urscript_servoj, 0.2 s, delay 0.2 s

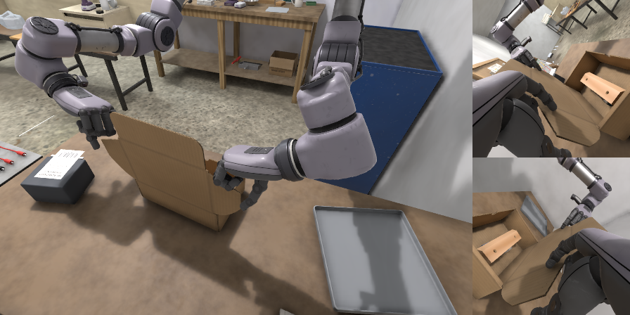R joints 44 6 63 60 -95 -97, 641 -157 197, 30 31 -90, -19 95 26, 38, tips 15 9 125, 24 81 125, 5 43 74, -11 40 66, -27 38 60. L joints 43 7 65 61 -95 -96, 638 167 197, 30 -30 -90, 17 95 -26, 37, tips 15 -10 125, 24 -81 126, 5 -43 74, -11 -40 66, -27 -38 60. Torso joints 591. Base. Camera 892 303 561, -65 -32 -69, -44 90 1
servoj([0.7700, 0.1090, 1.0952, 1.0525, -1.6577, -1.6986]) # right
rq_move(153) # right
set_thumb([0.015, 0.009, 0.125]) # right
set_index([0.024, 0.081, 0.125]) # right
set_middle([0.005, 0.043, 0.074]) # right
set_ring([-0.011, 0.040, 0.066]) # right
set_little([-0.027, 0.038, 0.060]) # right
servoj([0.7508, 0.1275, 1.1285, 1.0624, -1.6565, -1.6775]) # left
rq_move(156) # left
set_thumb([0.015, -0.010, 0.125]) # left
set_index([0.024, -0.081, 0.126]) # left
set_middle([0.005, -0.043, 0.074]) # left
set_ring([-0.011, -0.040, 0.066]) # left
set_little([-0.027, -0.038, 0.060]) # left
set_torso([0.591])
set_base([0.000, 0.000, 0.0000])

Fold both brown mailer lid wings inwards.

servoj([0.7997, 0.1124, 1.0247, 1.0982, -1.6653, -1.7085]) # right
rq_move(180) # right
set_thumb([0.015, 0.016, 0.125]) # right
set_index([0.022, 0.071, 0.125]) # right
set_middle([0.005, 0.043, 0.072]) # right
set_ring([-0.011, 0.040, 0.065]) # right
set_little([-0.027, 0.038, 0.058]) # right
servoj([0.7805, 0.1324, 1.0573, 1.1140, -1.6666, -1.6987]) # left
rq_move(188) # left
set_thumb([0.015, -0.019, 0.124]) # left
set_index([0.022, -0.069, 0.125]) # left
set_middle([0.005, -0.043, 0.071]) # left
set_ring([-0.011, -0.040, 0.063]) # left
set_little([-0.027, -0.038, 0.058]) # left
set_base([0.000, 0.000, 0.0001])
